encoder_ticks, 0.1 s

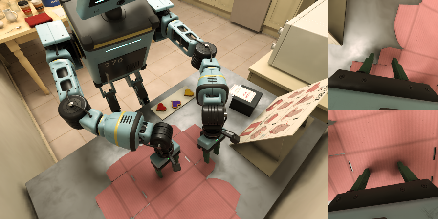R joints 109 11 -88 59 76 -79 38, 650 -77 816, 14 2 -99, 18 -98 0, 79. L joints 112 8 -86 47 75 -73 51, 713 90 847, 27 -6 -96, 17 -98 10, 50. Torso joints 376. Base. Camera 913 -232 1555, -55 31 -77, 52 85 -3
3290,2178,1052,2721,2917,1146,2480,79,3321,2142,1065,2582,2906,1221,2623,50,376,0,0,2048

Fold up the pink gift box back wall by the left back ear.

3281,2172,1044,2715,2909,1153,2480,80,3302,2107,1070,2512,2907,1247,2560,50,376,0,0,2048
